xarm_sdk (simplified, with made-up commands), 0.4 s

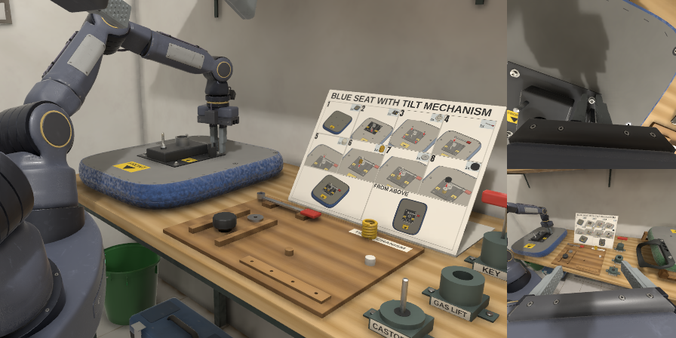R 283 -345 415, 62 67 -41, 75 -66 5, 110. L 473 541 87, 0 0 -100, 74 -67 0, 14. Base. Camera 248 -724 391, 24 93 -28, 97 -25 0
right.set_servo_cartesian([283.3, -344.7, 415.5, 173.6, -65.6, 54.2])
right.set_gripper_position(850)
left.set_servo_cartesian([473.5, 540.6, 86.9, -179.8, 0.0, 47.9])
left.set_gripper_position(112)
base.move(0.0, 0.0, 0.0)

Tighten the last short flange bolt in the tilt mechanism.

right.set_servo_cartesian([283.1, -344.6, 415.5, 173.6, -65.7, 54.3])
left.set_servo_cartesian([470.1, 542.0, 86.9, -179.8, 0.1, 95.6])
left.set_gripper_position(4)
base.move(0.1, 0.0, 0.0)
